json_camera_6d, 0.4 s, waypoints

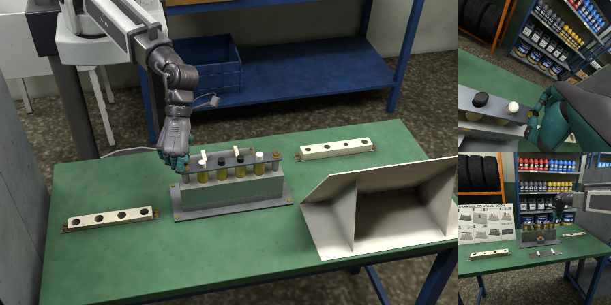R -117 40 1240, 3 74 67, -17 67 -72, 0, tips 18 35 104, 19 60 104, 7 33 76, -8 28 69, -16 31 59. Base. Camera 1014, -1 -74 -68
{"arm": {"position": [-0.117, 0.040, 1.240], "rotation": [0.984, 0.096, -0.149, -0.175, 0.667, -0.725], "gripper": 0.000, "thumb": [0.018, 0.035, 0.104], "index": [0.019, 0.060, 0.104], "middle": [0.007, 0.033, 0.076], "ring": [-0.008, 0.028, 0.069], "little": [-0.016, 0.031, 0.059]}, "base": [0.000, 0.000, 0.000]}

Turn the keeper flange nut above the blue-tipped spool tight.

{"arm": {"position": [-0.116, 0.041, 1.239], "rotation": [0.754, 0.426, -0.500, -0.657, 0.507, -0.559], "gripper": 0.000, "thumb": [0.018, 0.043, 0.099], "index": [0.021, 0.050, 0.099], "middle": [0.007, 0.032, 0.071], "ring": [-0.008, 0.028, 0.065], "little": [-0.016, 0.031, 0.058]}, "base": [0.000, 0.000, 0.000]}
